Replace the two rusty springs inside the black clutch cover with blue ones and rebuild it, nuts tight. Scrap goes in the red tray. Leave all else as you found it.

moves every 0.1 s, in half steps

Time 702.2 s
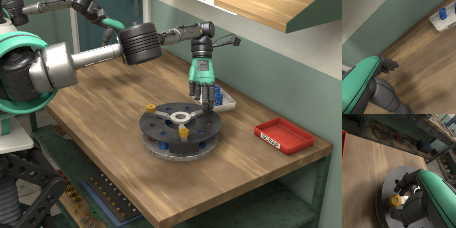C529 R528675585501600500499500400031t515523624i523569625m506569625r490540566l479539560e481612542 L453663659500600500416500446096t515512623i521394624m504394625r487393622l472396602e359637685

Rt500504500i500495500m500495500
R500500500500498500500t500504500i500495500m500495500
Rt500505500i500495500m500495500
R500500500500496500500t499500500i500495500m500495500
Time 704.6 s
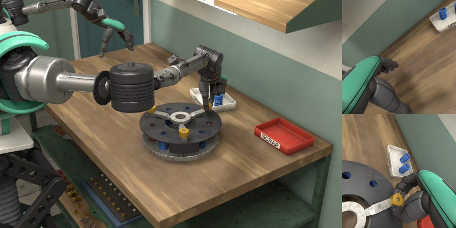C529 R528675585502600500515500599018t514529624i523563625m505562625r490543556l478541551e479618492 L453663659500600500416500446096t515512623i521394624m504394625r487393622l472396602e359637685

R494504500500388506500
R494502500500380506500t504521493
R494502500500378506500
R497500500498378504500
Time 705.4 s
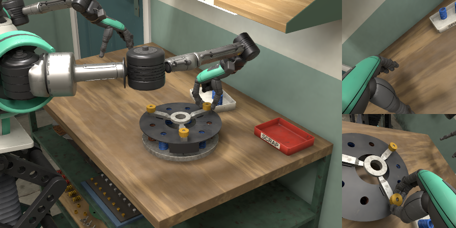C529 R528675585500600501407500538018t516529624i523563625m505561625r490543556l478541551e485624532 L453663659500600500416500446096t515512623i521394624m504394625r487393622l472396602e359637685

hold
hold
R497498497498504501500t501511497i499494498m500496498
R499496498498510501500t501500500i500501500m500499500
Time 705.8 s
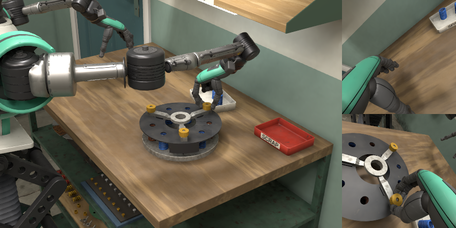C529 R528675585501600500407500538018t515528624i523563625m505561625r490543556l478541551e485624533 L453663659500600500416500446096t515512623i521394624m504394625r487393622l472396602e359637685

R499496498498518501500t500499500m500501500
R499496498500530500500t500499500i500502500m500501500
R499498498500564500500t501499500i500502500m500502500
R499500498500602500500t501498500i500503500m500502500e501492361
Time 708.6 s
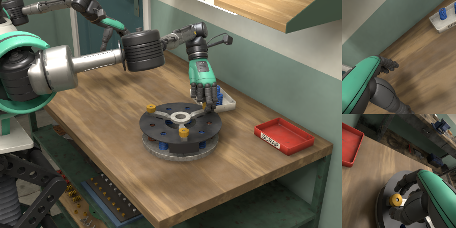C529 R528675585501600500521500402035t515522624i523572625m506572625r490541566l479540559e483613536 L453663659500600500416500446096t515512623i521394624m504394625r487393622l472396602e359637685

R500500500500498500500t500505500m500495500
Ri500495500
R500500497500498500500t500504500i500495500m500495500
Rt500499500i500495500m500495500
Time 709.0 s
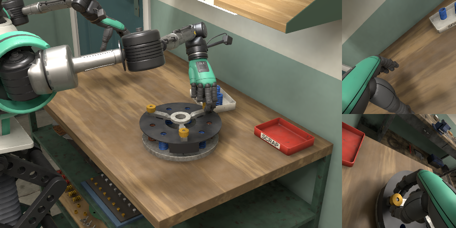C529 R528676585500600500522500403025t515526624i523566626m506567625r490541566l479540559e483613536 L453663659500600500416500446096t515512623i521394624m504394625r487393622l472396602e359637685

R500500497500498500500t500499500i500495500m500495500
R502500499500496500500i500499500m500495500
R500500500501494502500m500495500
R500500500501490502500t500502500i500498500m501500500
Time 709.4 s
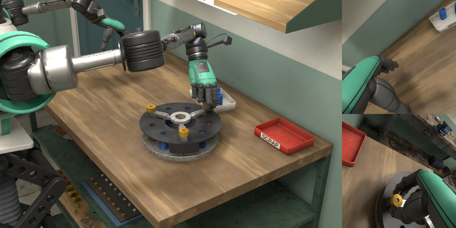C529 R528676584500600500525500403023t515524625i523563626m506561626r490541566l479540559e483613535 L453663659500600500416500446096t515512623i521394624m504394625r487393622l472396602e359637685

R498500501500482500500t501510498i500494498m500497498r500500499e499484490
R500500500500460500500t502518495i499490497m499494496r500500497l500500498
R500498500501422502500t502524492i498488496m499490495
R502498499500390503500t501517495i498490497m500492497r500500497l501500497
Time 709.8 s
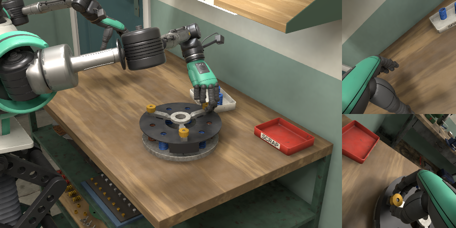C529 R528676585500600500551500414019t515527624i524562626m506561624r490541564l479540558e484610529 L453663659500600500416500446096t515512623i521394624m504394625r487393622l472396602e359637685

R499500498500376503500t501516496r500500497e500478394
R499500498501374502500t501518495i499489496r500500497l501501498
R497502500503374503500t501521494i498488496m499492497r500500497l500500498
R497502500503374503500t501522493m499491496r500500497l500500498e484514387
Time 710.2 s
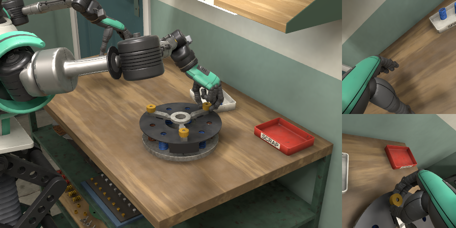C529 R528675585500600500599500484018t516528624i524562626m506561625r490541561l479540555e483608507 L453663659500600500416500446096t515512623i521394624m504394625r487393622l472396602e359637685

R496502498500376503500i498487496l500500498
R496502498501382502500t501520494r500501497l500501498
R496504498503394503500e484518445
R496504498503406503500
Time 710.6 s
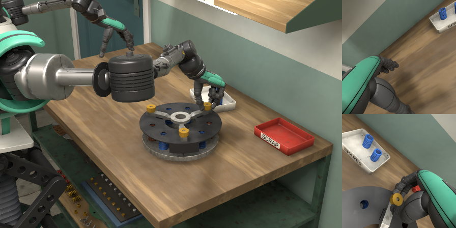C529 R528675585501600500580500561018t515529624i525563626m506561625r490541558l479541552e478612491 L453663659500600500416500446096t515512623i521394624m504394625r487393622l472396602e359636685

R496504498501412504500i497486495m500489496r499501499l500501499
R496504498501414504500
R496502498501416504500e509538511
R496502498500410503500m499489495r500501499l500500499e517552528
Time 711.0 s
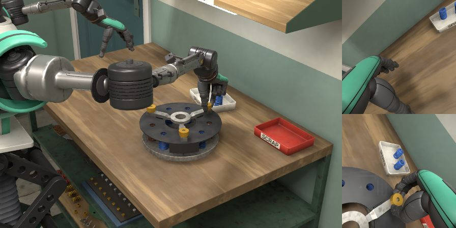C529 R528675585501600500532500595018t514529624i524562626m506561625r490542557l478542552e478616490 L453663659500600500416500446096t515512623i521394624m504394625r487393622l472396602e359636685

R495502497498400504500
R495502497500388506500
R497502497500380506500
R497500497501376504500
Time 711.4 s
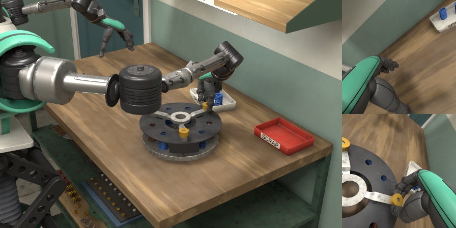C529 R528675585501600500459501591018t514528624i524562626m505561625r490543556l478542551e484623504 L453663659500600500416500446096t515512623i521394624m504394625r487393622l472396602e359636685

R497498497501378504500
R500498497500386503500
R499498498498424501500t503514496i498489496m501493497
R497496497498466501500
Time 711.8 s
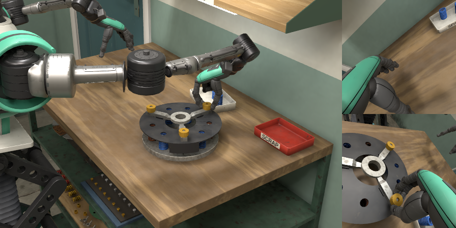C529 R528676585500600501409500541018t515528624i524562626m506561625r490543556l478542551e485625531 L453663659500600500416500446096t515512623i521394624m504394625r487393622l472396602e359636685

Rt502514496
Rt502517495
Rt503519494i498488496m499492496
R500496497499504498500t502511497i499493498m500495498
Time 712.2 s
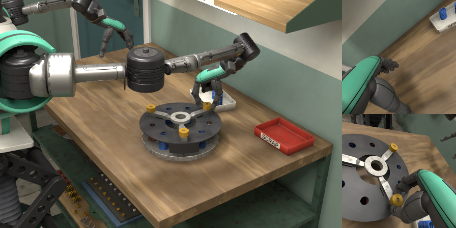C529 R528676585500600500407500537019t514528624i524562625m506561625r490543556l478542551e484625533 L453663659500600500416500446096t515512623i521394624m504394625r487393622l472396602e359636685

R500496497499506498500t501501500i500499500m500499500
R500494497500512500500t500499500i500501500m501501500e506492479
R499494498500520500500t500498500i500501500m500501500
R500498497500542500500t501498500i500502500m500502500
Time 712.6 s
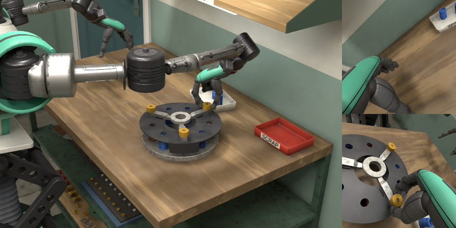C529 R528675585500600500410500544023t514526624i524564626m507564625r490543556l478542551e485624530 L453663659500600500416500446096t515512623i521394624m504394625r487393622l472396602e359637685

R500498500500580497500t501498500i500503500m500502500
R499502498500614497500t501494500i500508500m500508500r500498502l500499501e495494348
R497500497502628499500t500497500m500509499r500497504l501498505
R496500498503626500500t500498500r500498506l500499504
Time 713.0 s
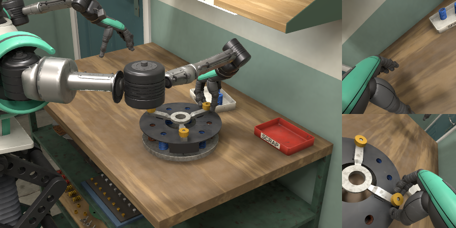C529 R528675584501600498456502590034t515521624i524570626m507571625r490541558l478540552e484623505 L453663658500600500416500446096t515512623i521394624m504394625r487393622l472396602e360637685

R496498501503616500500m500502500l500499503e470482399
R495498504503606497500l500500502
R495498504503598497500r500500502
R497498503502594499500m500499500r500500502l501500502
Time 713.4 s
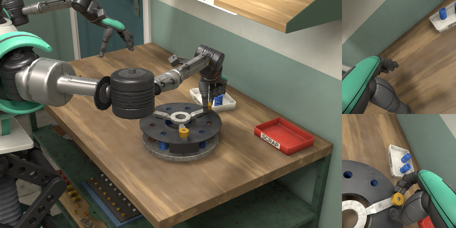C529 R528675584500600499529501596036t515521624i524572626m506573625r490540562l478540556e479620490 L453663659500600500416500446096t515512623i521394624m504394625r487393622l472396602e359637685

R498498501502592499500r500500502
R500498500500594497500r500500502l500500502
R501498502500598497500r500500502l500500502
R501498502499604498500
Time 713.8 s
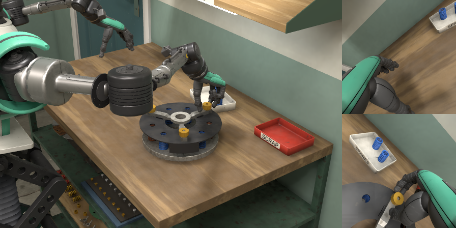C529 R528675584500600500581500559036t514521624i524572626m506572625r490540565l478540558e479617490 L453663659500600500416500446096t515512623i521394624m504394625r487393622l472396602e360637685

R501498502499616498500e524482570
R503498500497626497500l501499501
R503496500497630497500
R500500500497628497500e519498619
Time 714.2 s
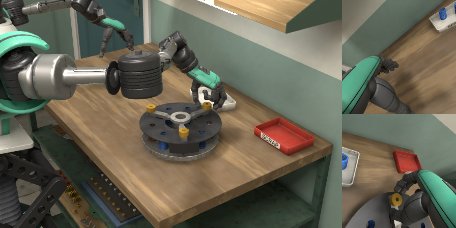C529 R528675585500600501598500480036t514521624i524572626m506572625r490540566l479539560e484615506 L453663659500600500416500446096t515512623i521394624m504394625r487393622l472396602e359637685

R498500501497628497500
R497502500497628500500e502504621
R496504498497630503500e490492623
R497500500497608500500e483480602
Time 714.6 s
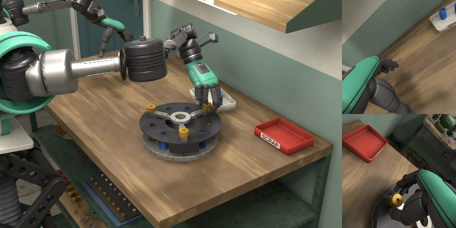C529 R528676584500600501547501412036t514521624i524572626m506572625r490540566l479539560e485615529 L453663659500600500416500446096t515512623i521394624m504394625r487393622l472396602e360637685

R498496501499560498500
hold
hold
hold
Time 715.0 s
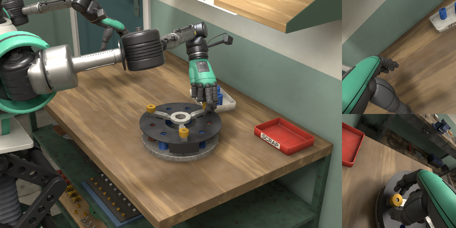C529 R528675585500600500522500402036t515521624i524572626m506572625r490540566l479539560e483613536 L453663659500600500416500446096t515512623i521394624m504394625r487393622l472396602e359637685

Rt500502500i500496500m500498500
Rt500505500i500493500m500495500
hold
R500500500500498500500t500504500i499493499m500495500
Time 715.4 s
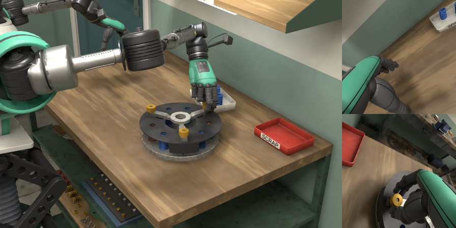C529 R528675585500600500522500402027t515525624i524566626m506568625r490540566l479539560e483613536 L453663659500600500416500446096t515512623i521394624m504394625r487393622l472396602e359637685

Rt500504500i499493499m500495500
R500500500500496500500t500499500i500494500m500495500
R499500498500496500500i500501500m500495500
R499500498500492500500i500501500m500495500
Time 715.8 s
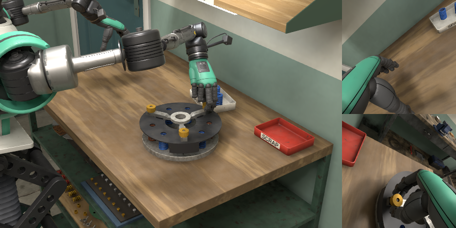C529 R528676585500600500524500403023t515524625i524562626m506563625r490540566l479539560e483613535 L453663659500600500416500446096t515512623i521394624m504394625r487393622l472396602e359637685

R498500501500484500500t501506499i499496499m500499499
R498498501500470500500t501515497i499491498m499496498r500500498l500501498e501484480
R500498500501434502500i499491498m499495498r500500497l501500497
R502500499501398502500t501515496i498490497m500493497l501500497
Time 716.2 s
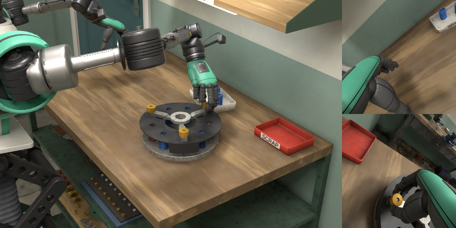C529 R528676585500600500546500411020t515527624i524562626m506562625r490540564l479539558e484610530 L453663659500600500416500446096t515512623i521394624m504394625r487393622l472396602e359637685

R500500497500378503500t502515496i498489497r500500497l501500497e503476400
R499500498500374503500t502518495i498488496m500493497r500500497
R497502500500374503500t501520494i498487496l500500498e491494386
R497502500503374503500t501522493i498486495m499492496r500500497l500500498
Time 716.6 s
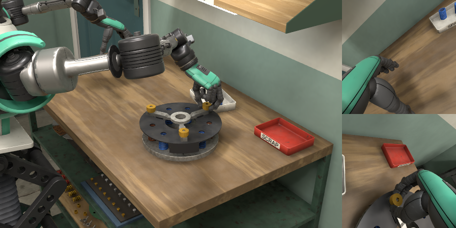C529 R528675585500600499597500477019t515528624i524562626m506561625r490540561l479539555e483607509 L453663659500600500416500446096t515512623i521394624m504394625r487393622l472396602e359637685

R496502501503376503500l500500498e480516395
R494504500503378503500r500501497l500501498
R494504500501390502500i497485494l500501498
R496504498503402503500
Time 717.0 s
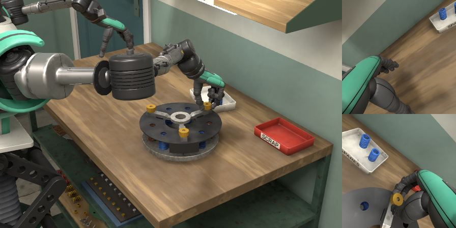C529 R528675585501600500583500556018t514529624i525563626m505562625r490540558l479540552e479611492 L453663659500600500416500446096t515512623i521394624m504394625r487393622l472396602e359636685

R496504498501410504500t502519494m500490496r500501499l500501499
R496504498501414504500
R496502498500416503500
R496502498500414503500t504519494r499501499l500501499e514544522
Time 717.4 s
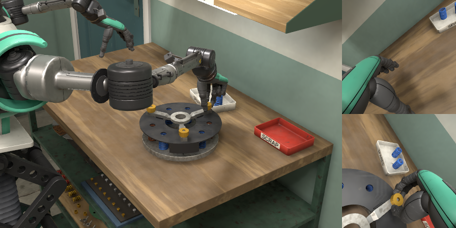C529 R528675585501600500536500593018t513529624i524562626m506562624r490541557l478541552e478615490 L453663659500600500416500446096t515512623i521394624m504394625r487393622l472396602e359636685

R496502498498402504500
R496502498500392506500
R496500498500382506500
R497500497501376504500
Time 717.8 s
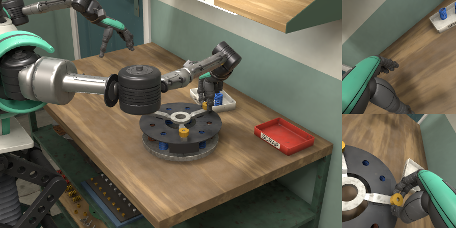C529 R528675585501600499466501594018t514528624i524562626m506561624r490542556l478542551e483623502 L453663659500600500416500446096t515512623i521394624m504394625r487393622l472396602e359637685

R497500497501376504500
R499498498500380503500
R499496498498412501500
R497496497498456501500t503517495i497486495m500493497r500501499
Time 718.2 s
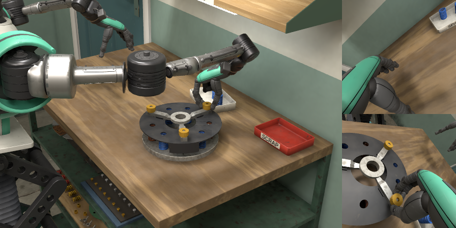C529 R528675585500600500410500543018t515528624i524562626m506561624r490542556l478542551e485625530 L453663659500600500416500446096t515512623i521394624m504394625r487393622l472396602e359637685

Rt502520494i497485495
R499498496500498500500t502521493m500493497
hold
hold
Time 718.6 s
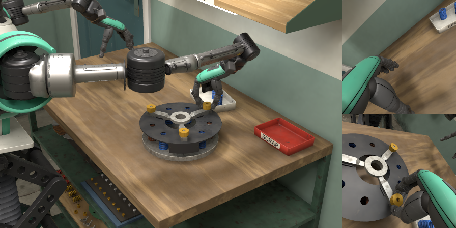C529 R528675585500600501407500537018t514528624i523562626m506561624r490543556l478542551e484625533 L453663659500600500416500446096t515512623i521394624m504394625r487393622l472396602e359637685

R499496498497504500500t502515496i499489496m500494498
R499496498500510500500t501504499i500497499m500498499
R499494498500516500500t500499500i500501500m500501500e505492472
R500494497500530500500t500499500i499502500m500502500
